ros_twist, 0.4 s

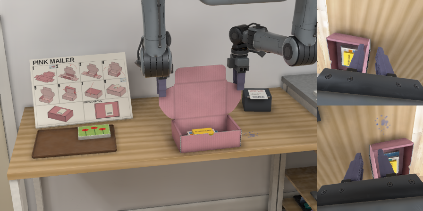R 398 -154 934, -2 0 -100, -100 0 2, 35. L 398 160 932, -2 0 -100, 100 0 -2, 28. Base. Camera -1344 467 1585, 92 -15 -37, -18 -98 -2

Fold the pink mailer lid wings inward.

right_twist: {linear: {x: 0.000, y: 0.000, z: 0.000}, angular: {x: 0.00, y: 0.00, z: 0.00}}
right_gripper: {position: 0.021}
left_twist: {linear: {x: 0.000, y: 0.000, z: 0.000}, angular: {x: 0.00, y: 0.00, z: 0.00}}
left_gripper: {position: 0.014}
cmd_vel: {linear: {x: 0.000, y: 0.000}, angular: {z: 0.000}}
